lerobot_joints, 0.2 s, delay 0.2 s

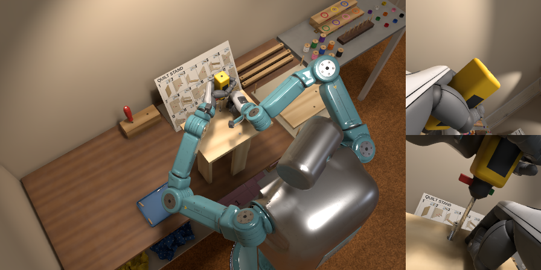R joints 127 12 -105 114 -120 92 -49, 491 -12 1187, 42 11 -90, 85 -40 34, 0, tips 21 44 81, 17 51 125, 6 43 75. L joints 65 25 -35 110 71 -43 93, 487 -23 1339, -18 -98 6, -98 18 2, 0, tips 19 -38 119, 21 -51 121, 5 -43 120. Torso joints 346. Base. Camera -158 535 2397, 43 -28 -86, -57 -82 -2
{"right_j1.pos": 127.3, "right_j2.pos": 11.8, "right_j3.pos": -104.8, "right_j4.pos": 114.5, "right_j5.pos": -119.7, "right_j6.pos": 92.3, "right_j7.pos": -48.9, "right_grip.pos": 0, "right_thumb_x.pos": 20.7, "right_thumb_y.pos": 44.2, "right_thumb_z.pos": 80.5, "right_index_x.pos": 16.7, "right_index_y.pos": 50.7, "right_index_z.pos": 125.3, "right_middle_x.pos": 6.2, "right_middle_y.pos": 43.3, "right_middle_z.pos": 74.6, "left_j1.pos": 65.0, "left_j2.pos": 25.4, "left_j3.pos": -34.8, "left_j4.pos": 110.4, "left_j5.pos": 71.2, "left_j6.pos": -43.0, "left_j7.pos": 93.0, "left_grip.pos": 0, "left_thumb_x.pos": 18.8, "left_thumb_y.pos": -38.2, "left_thumb_z.pos": 118.9, "left_index_x.pos": 21.3, "left_index_y.pos": -51.0, "left_index_z.pos": 121.3, "left_middle_x.pos": 4.6, "left_middle_y.pos": -43.0, "left_middle_z.pos": 119.7, "t1.pos": 346.1, "forward.pos": 0.0, "left.pos": 0.0, "turn_left.pos": 0.0}

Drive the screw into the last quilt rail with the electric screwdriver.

{"right_j1.pos": 126.1, "right_j2.pos": 11.8, "right_j3.pos": -105.7, "right_j4.pos": 114.4, "right_j5.pos": -119.7, "right_j6.pos": 91.6, "right_j7.pos": -48.9, "right_grip.pos": 0, "right_thumb_x.pos": 20.7, "right_thumb_y.pos": 44.4, "right_thumb_z.pos": 80.5, "right_index_x.pos": 15.7, "right_index_y.pos": 53.0, "right_index_z.pos": 125.4, "right_middle_x.pos": 6.2, "right_middle_y.pos": 43.3, "right_middle_z.pos": 74.5, "left_j1.pos": 65.8, "left_j2.pos": 24.0, "left_j3.pos": -34.6, "left_j4.pos": 110.6, "left_j5.pos": 69.2, "left_j6.pos": -44.7, "left_j7.pos": 97.5, "left_grip.pos": 0, "left_thumb_x.pos": 19.0, "left_thumb_y.pos": -57.5, "left_thumb_z.pos": 110.3, "left_index_x.pos": 19.4, "left_index_y.pos": -32.0, "left_index_z.pos": 112.1, "left_middle_x.pos": 4.7, "left_middle_y.pos": -41.9, "left_middle_z.pos": 119.1, "t1.pos": 344.9, "forward.pos": 0.0, "left.pos": 0.0, "turn_left.pos": 0.0}
